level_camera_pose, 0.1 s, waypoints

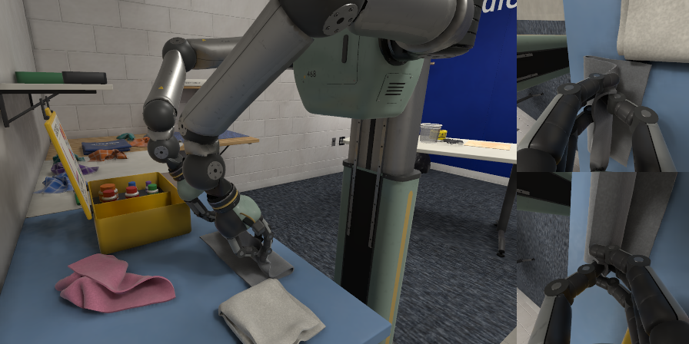R -115 341 751, 51 84 18, -58 49 -65, 0, tips 0 -7 144, 23 -6 143, 0 9 150, -23 -7 143. L 6 343 569, 44 86 25, -74 51 -44, 0, tips 0 4 144, 23 10 142, 0 -11 149, -23 3 143. Base. Camera 412, 0 28 96, 100 -1 0
R471585438551584518442549435000t500500500i500500500m500500500r500500500 L501586392544586525426551456000t500500500i500500500m500500500r500500500 B500500500

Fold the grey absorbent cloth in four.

R469590435550585517441548435000t500510494m500484494 L499591390544586525426551456000t500482489m500519492r500502499
